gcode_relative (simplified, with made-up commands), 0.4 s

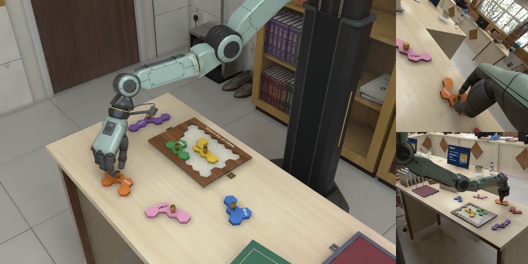R 834 -53 47, 0 0 -100, 91 41 0, 10, tips 20 35 148, 21 76 150, 8 52 89, -14 48 80. Camera 1252 882 940, -49 -62 -60, -78 63 -1

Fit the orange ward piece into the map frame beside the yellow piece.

G91 G1 X-0.1 Y0.0 Z-17.1 A0.0 B0.0 C0.0 S0.7
M100 (thumb) -0.8 2.6 0.0
M100 (index) 1.1 -6.8 0.2
